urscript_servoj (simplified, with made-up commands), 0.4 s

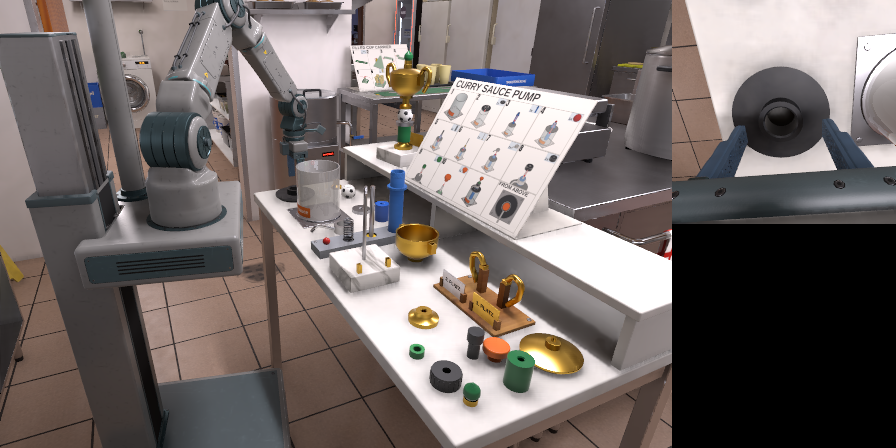R joints -72 45 -20 101 23 38 27, 338 444 70, 0 0 -100, 23 -97 0, 77. Torso joints 495. Base. Camera 211 -935 527, 17 90 -41, 98 -18 0
servoj([-1.2639, 0.7886, -0.3412, 1.7598, 0.3936, 0.6613, 0.4706])
rq_move(77)
set_torso([0.495])
set_base([0.000, 0.000, 0.0000])

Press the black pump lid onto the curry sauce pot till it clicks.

servoj([-1.2601, 0.7921, -0.3374, 1.7612, 0.3958, 0.6531, 0.4672])
set_base([0.000, 0.000, -0.0005])
